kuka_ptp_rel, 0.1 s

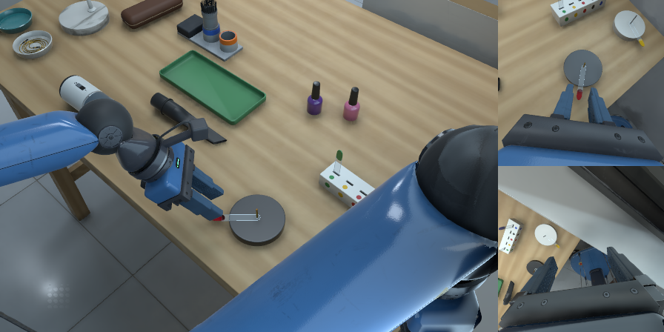R joints -19 30 86 0 -115 -151, 568 -49 247, 0 0 -100, -18 -98 0, 94. L joints 17 -23 107 19 -53 145, 402 254 61, 57 -10 -82, -17 -98 0, 30. Torso joints 801. Camera 404 -204 720, 8 62 -78, 98 -17 -3

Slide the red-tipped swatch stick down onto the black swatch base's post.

L: PTP_REL {A1 0.44, A2 -0.82, A3 2.73, A4 -0.14, A5 -1.95, A6 0.23}
